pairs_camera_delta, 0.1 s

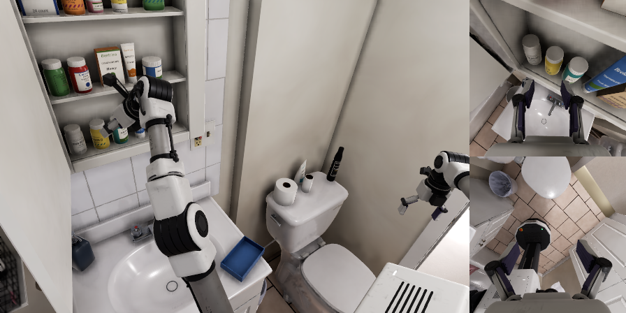R 607 196 942, -7 80 60, 98 16 -10, 96. L -339 -81 792, -70 30 64, 46 -50 73, 48. Camera 1867, 7 -80 -60

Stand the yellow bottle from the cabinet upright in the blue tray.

R: position x=+0 y=+0 z=+0 rotation rx=+0.1 ry=+0.0 rz=+0.0 | L: position x=-20 y=-2 z=+13 rotation rx=+1.0 ry=+2.4 rz=+4.4 grip=-3
